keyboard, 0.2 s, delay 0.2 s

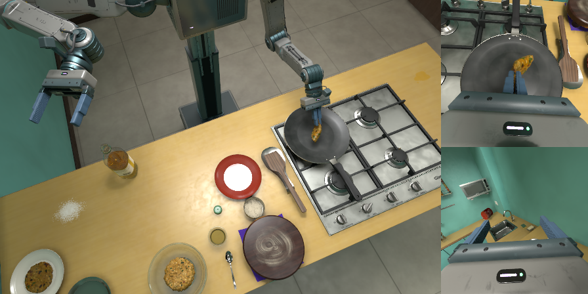R -401 533 316, -18 7 -98, -96 19 19, 110. L 380 1053 581, 22 71 -67, -95 -1 -32, 4. Camera 1167, -4 91 41, 100 4 0

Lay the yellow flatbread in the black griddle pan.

L> f11 s1 z40
